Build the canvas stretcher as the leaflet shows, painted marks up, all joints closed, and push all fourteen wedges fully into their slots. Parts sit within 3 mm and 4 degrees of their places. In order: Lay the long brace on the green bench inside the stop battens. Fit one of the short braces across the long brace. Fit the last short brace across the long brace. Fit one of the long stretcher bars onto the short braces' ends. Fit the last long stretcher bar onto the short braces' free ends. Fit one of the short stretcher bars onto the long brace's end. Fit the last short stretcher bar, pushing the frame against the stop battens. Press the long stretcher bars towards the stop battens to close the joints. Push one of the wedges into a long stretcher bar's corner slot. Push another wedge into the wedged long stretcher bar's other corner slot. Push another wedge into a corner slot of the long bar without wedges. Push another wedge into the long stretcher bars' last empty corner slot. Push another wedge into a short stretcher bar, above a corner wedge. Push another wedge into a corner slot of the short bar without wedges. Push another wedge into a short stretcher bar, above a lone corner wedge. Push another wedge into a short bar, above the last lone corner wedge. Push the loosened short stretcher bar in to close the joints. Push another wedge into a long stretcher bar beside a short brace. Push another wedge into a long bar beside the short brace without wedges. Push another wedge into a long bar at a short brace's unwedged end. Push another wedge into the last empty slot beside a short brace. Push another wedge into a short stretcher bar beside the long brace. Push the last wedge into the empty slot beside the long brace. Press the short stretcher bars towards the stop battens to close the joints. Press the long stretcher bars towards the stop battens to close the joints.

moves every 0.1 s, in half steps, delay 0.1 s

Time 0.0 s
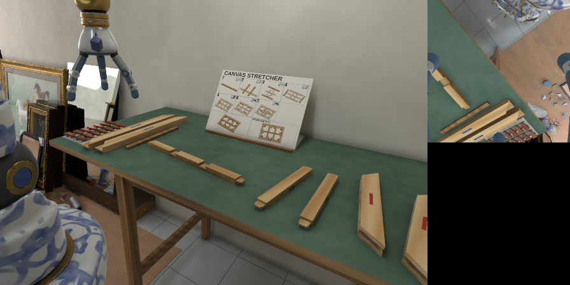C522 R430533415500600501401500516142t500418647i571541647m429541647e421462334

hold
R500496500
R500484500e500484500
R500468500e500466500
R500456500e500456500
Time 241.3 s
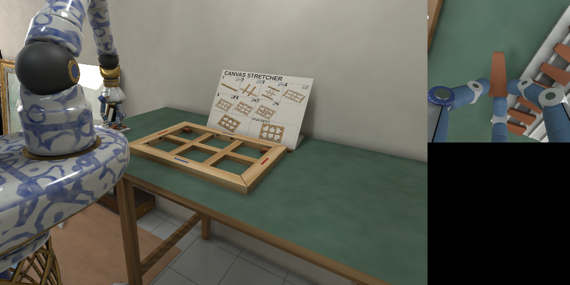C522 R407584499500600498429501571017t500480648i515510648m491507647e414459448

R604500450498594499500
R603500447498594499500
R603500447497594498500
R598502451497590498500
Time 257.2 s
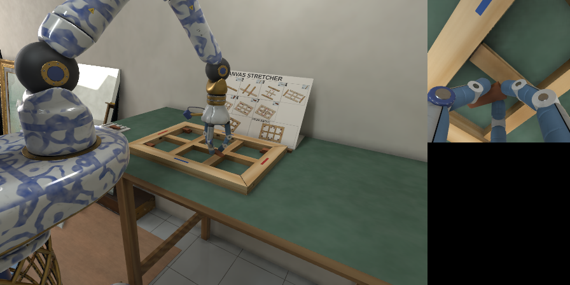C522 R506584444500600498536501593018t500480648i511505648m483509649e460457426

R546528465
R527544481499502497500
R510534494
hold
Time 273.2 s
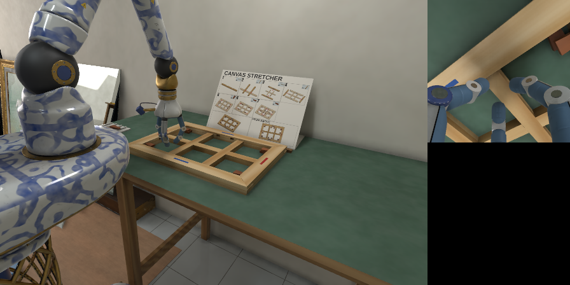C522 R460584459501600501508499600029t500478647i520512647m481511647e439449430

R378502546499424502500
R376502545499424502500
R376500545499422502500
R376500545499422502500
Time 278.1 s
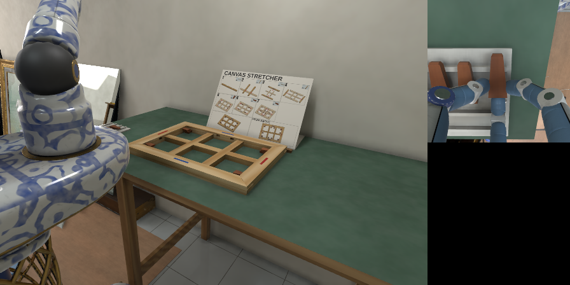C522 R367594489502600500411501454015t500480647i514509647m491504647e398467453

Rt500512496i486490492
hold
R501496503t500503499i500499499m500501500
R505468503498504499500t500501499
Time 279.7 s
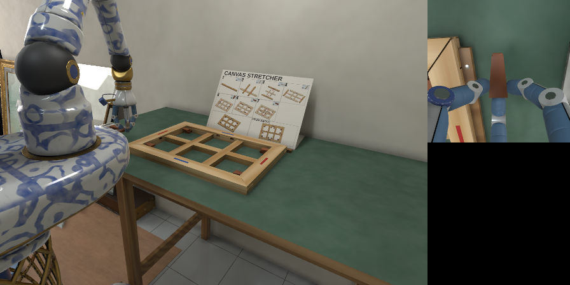C522 R419584490498600498468501595017t500480647i515510648m490506647e417455444

R603502503501598498500
R602500504501596498500
R602500504501596498500e522512510
R602502504501598498500e521516515
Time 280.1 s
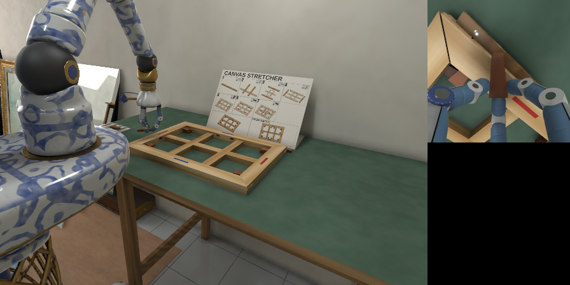C522 R442584490498600500541501591017t500480647i515510648m490506647e423456445

R602502504499598497500e525520517
R602500504498598499500e527524518
R602500504501596498500e527526518
R599500505501596498500e527530518
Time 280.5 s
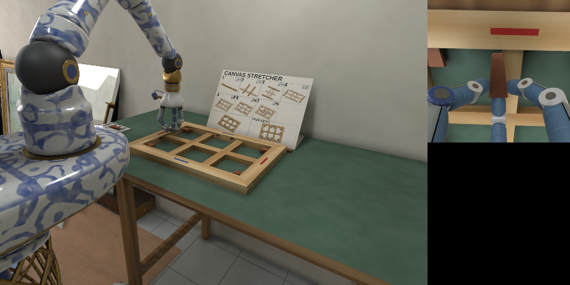C522 R467584491498600501595502532017t500480647i515510648m490506647e430462450

R600502503501598498500e527534521
R599502505502596497500e529538522
R599502505502594497500e531542523
R597504504499592497500
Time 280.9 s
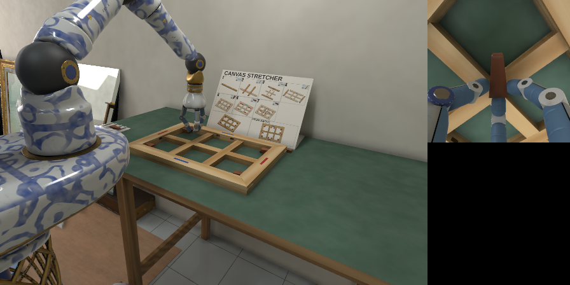C522 R489584492500600502592501460017t500480647i515510648m490506647e436471455

R589512504499584497500
R562532504502560497500
R533548503502534497500
R512534503501514498500
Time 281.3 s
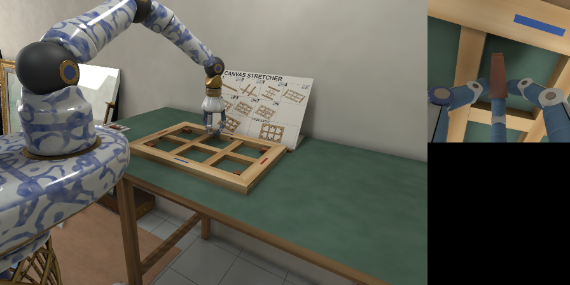C522 R503590492502600502564501423017t500480647i515510648m490506647e443482459

hold
hold
R497502501
R498504503
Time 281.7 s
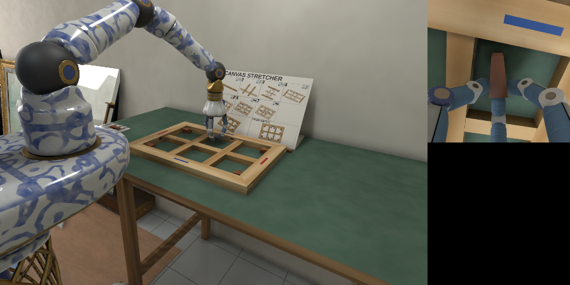C522 R504591492502600503563501422017t500480647i515510648m490506647e443483459

R498510508500504500500
R497514512500508500500
R499514513500506500500
R503508515
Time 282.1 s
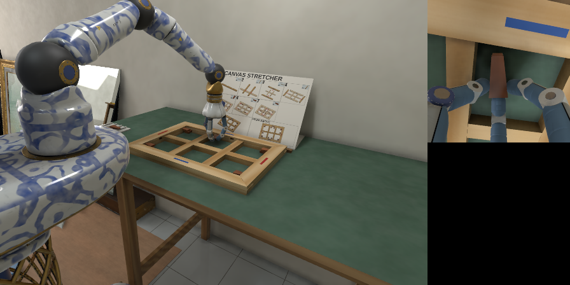C522 R503594494502600503560501420017t500480647i515510648m490506647e443485460

R504502514
R503502511
R505502512497500501500
R505502515495500501500
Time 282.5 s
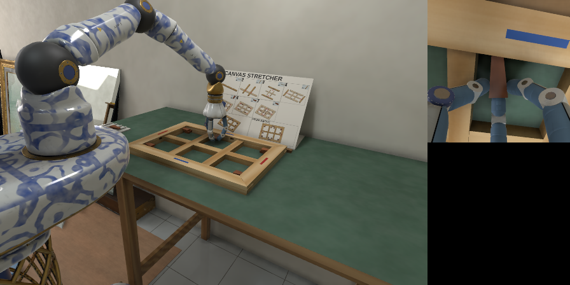C522 R504594496501600502560501420017t500480647i515510648m490506647e444487461

R505502515496500502500
R504502514
hold
hold
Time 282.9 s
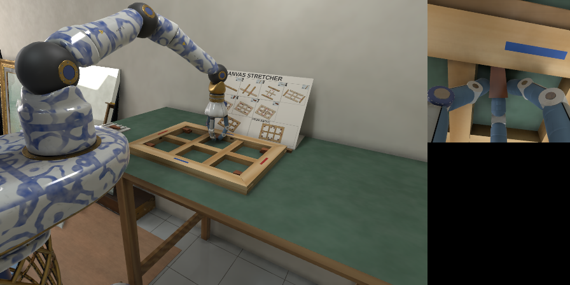C522 R505594498500600500560500420017t500480647i515510648m490506647e445490462

hold
Rt500498500i501501500m499501500
hold
Rm499501500
Rt500499500i501500500m499501500
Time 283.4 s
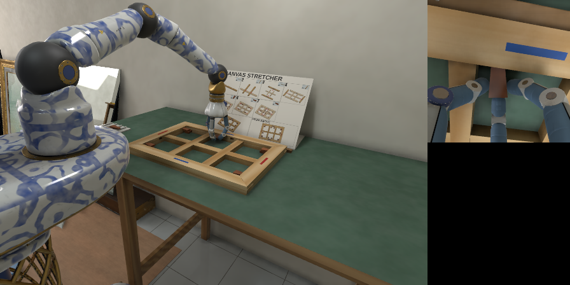C522 R505594498500600500560500420019t500478647i516511648m489506647e445490462

Rt500500499i502500500
Rt500501500m499501500
Rt500501500m499501500
Rt500501500i501500500
Ri501500500m499500500
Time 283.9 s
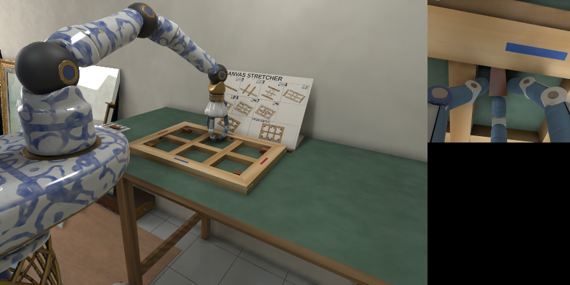C522 R505594498500600500560500420021t500479647i518511648m488507647e445490462

Ri501500500m499500500
Rm499500500
Ri501501500m499501500
R501498503i501501499m493504500
R500488504
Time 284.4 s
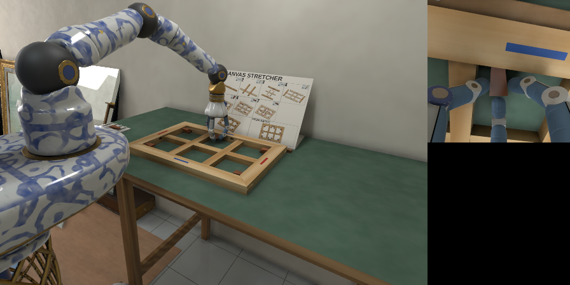C522 R505594498500600500560500420023t500479647i519511648m487508647e445490462

R498478499
R499482478497492501500
R503494460497484501500
R509506466500482500500
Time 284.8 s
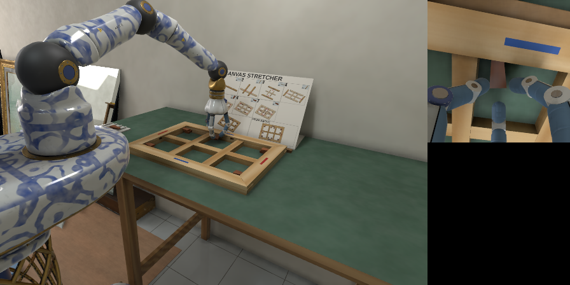C522 R505591496500600500562500421028t500479647i519512647m481511647e444487461

R509514480500486500500
R509520493499492502500
R503522502
R500514507
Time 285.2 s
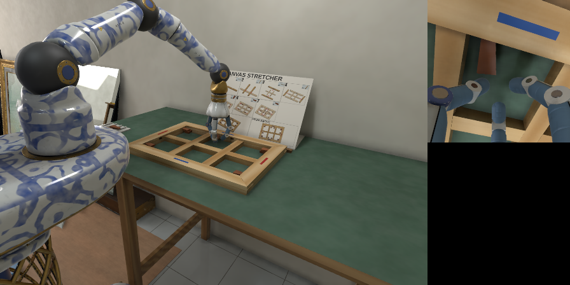C522 R507593491500600500570500428028t500479647i519512647m480511647e447485459

R500506512
R500500512
R498500511
R497500512
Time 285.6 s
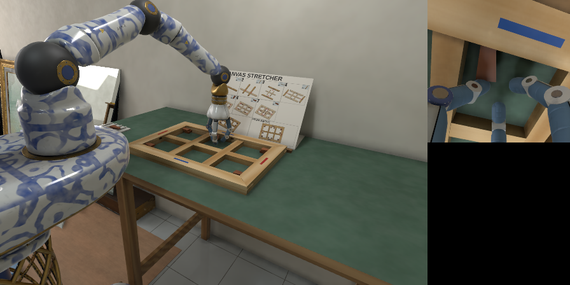C522 R507594492500600500570500428028t500479647i519512647m480511647e448487460

R497500512
R498500511t500499500
R499500509
R502500508
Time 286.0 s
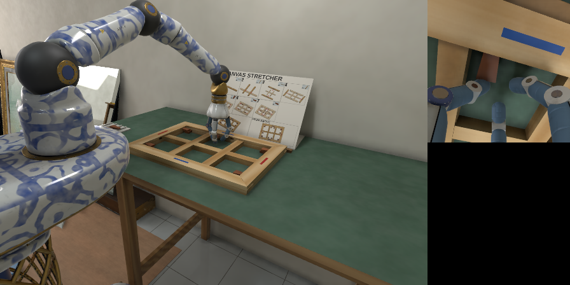C522 R507594494500600500570500428028t500479647i519512647m480511647e447488460

R504500509
hold
Rt500501500
R500498500
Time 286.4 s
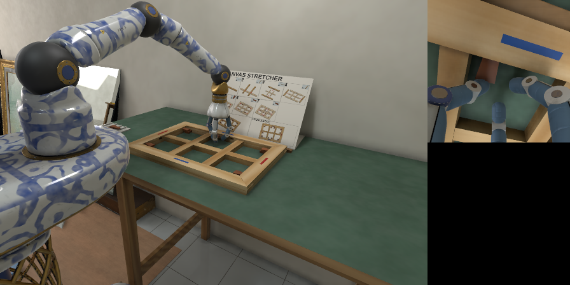C522 R507594495500600500570500428028t500479647i519512647m480511647e448489460

R499494495
R497480489
R495472488
R495480492
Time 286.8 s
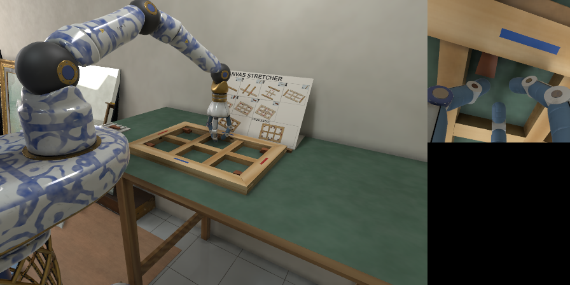C522 R507591493500600500570500428028t500480647i519512647m480511647e447485459

hold
R501500503498500499500
hold
R496498502500498500500
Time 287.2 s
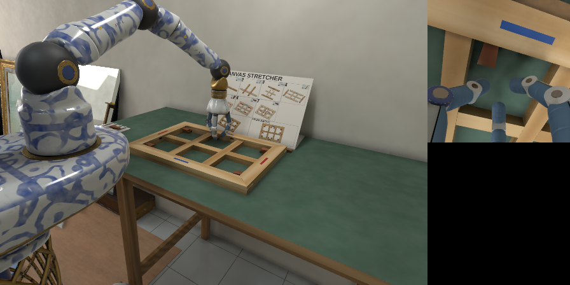C522 R507589492500600500570500428028t500480647i519512647m480511647e446484459

R476480509500486500500
R449464519500470500500
R413472530500448500500e444460500
R385492541499430502500
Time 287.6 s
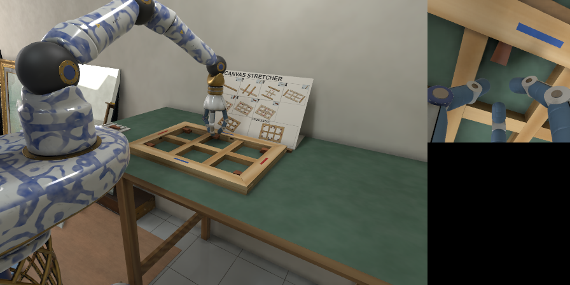C522 R501585494500600500577500437028t500480647i520512647m480512647e442479458

R370500546497422501500
R369502545497420501500
R369502545499420502500
R368502547499420502500
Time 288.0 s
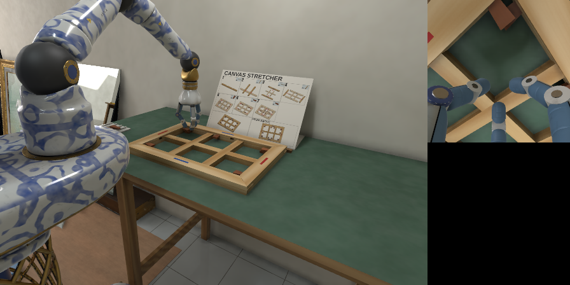C522 R471584504501600500600499495028t500480647i520512647m480511647e425471458

R369502545499420502500
R369500545499420502500
R370500546499422502500
R369502548499422502500
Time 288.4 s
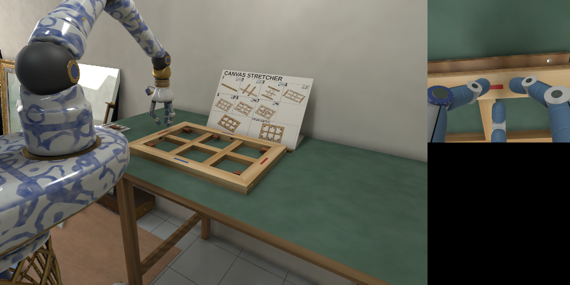C522 R443584513501600500585500553028t500480647i520512647m480511647e414469457

R368502547499420502500
R371502545500422500500
R385502541500430500500
R399502538499440502500
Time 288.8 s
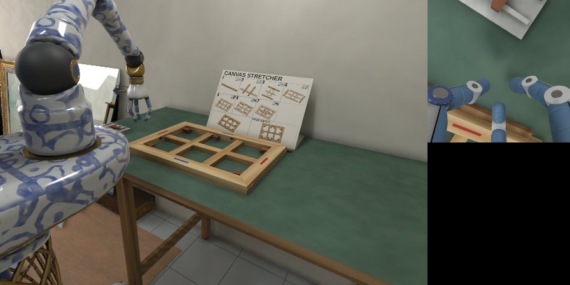C522 R418584521501600499547500588028t500480647i520512647m480511647e407472458

R413506532499448502500
R425510528500456500500e469526509
R456510516500474500500
R484504507
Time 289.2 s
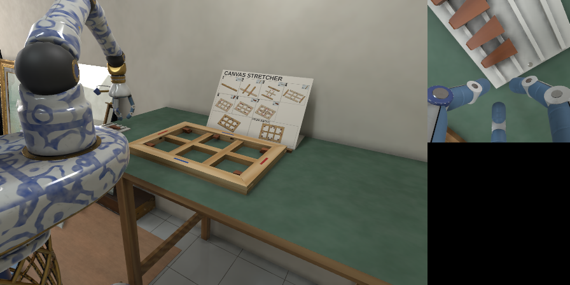C522 R398585528502600499509501600028t500480647i520512647m480511647e400477461

hold
hold
R498502503500500500500i502501500m492505500
hold
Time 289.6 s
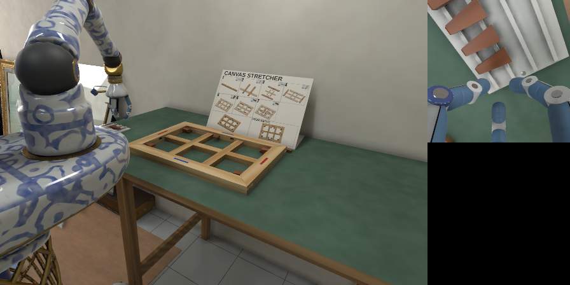C522 R396585528501600500505500600028t500480647i520512647m480511647e399478461

R501502503
hold
hold
hold
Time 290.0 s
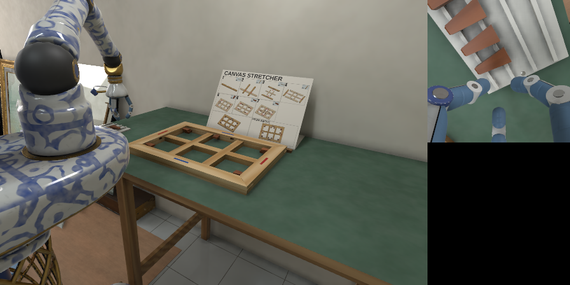C522 R396585528501600500505500600036t500480647i521513647m472516647e399478461

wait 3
R484512495
R472524488
R470534487500498500500
R476536490
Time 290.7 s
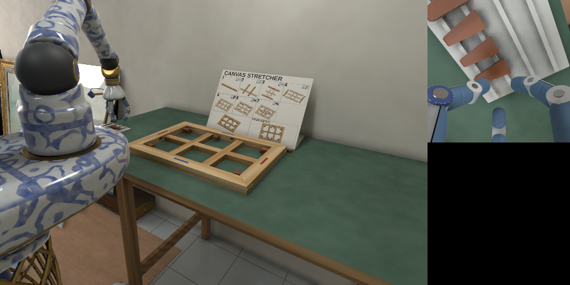C522 R392589526501600500504500600036t500480647i521513647m472516647e396479461

R486530496
R494524499
R498518503
R500512504
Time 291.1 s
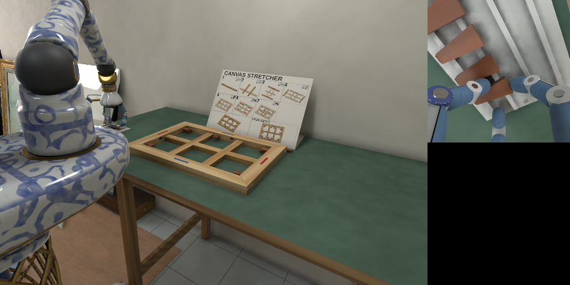C522 R390594525501600500504500600036t500480647i521513647m472516647e395481462

R501508503
R501504503
hold
hold
hold
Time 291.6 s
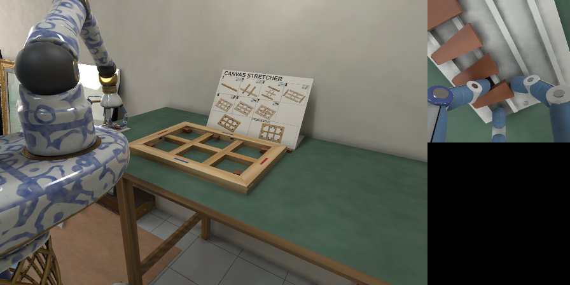C522 R390595525501600500504500600036t500480647i521513647m472516647e395482462

Rt500503500i492495500m508495500
Ri493496501m508495501
Ri493496501m509495500
Ri492495499m509494499
hold
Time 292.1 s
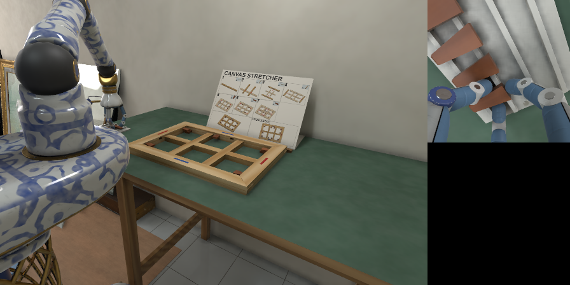C522 R390595525501600500504500600020t500482647i514508648m482511648e395482462

Ri494496499m507496499
Rt500502499i491495497m509494497
Rt500504499i488494496m512493496
Rt500505499i486494494m514492494
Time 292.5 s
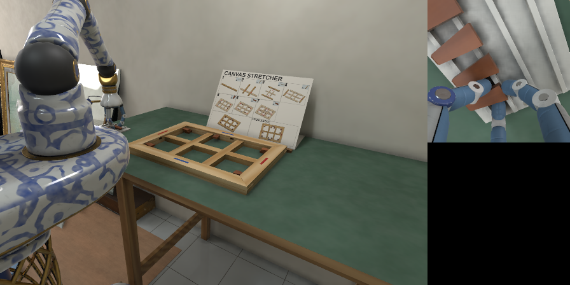C522 R390595525501600500504500600017t500481647i511505648m484508648e395482462

Rt500507498i485494492m516493492
Rt500509497i485495492
hold
R502498501t500503498i502501500m497498500
R507470500498498499500t500501499i503501501m498498500
